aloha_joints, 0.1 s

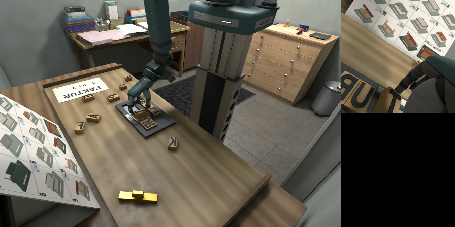R joints 6 69 121 -54 13, 511 -23 59, 16 12 -98, 95 -27 12, 31, tips 15 14 124, 15 75 125, 7 44 65. Torso joints 892. Camera 894 470 534, -60 -51 -62, -67 74 4
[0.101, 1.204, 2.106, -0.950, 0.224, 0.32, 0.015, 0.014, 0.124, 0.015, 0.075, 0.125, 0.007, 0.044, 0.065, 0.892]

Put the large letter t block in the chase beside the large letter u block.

[0.100, 1.212, 2.111, -0.963, 0.223, 0.16, 0.015, 0.020, 0.124, 0.016, 0.068, 0.124, 0.007, 0.044, 0.065, 0.892]
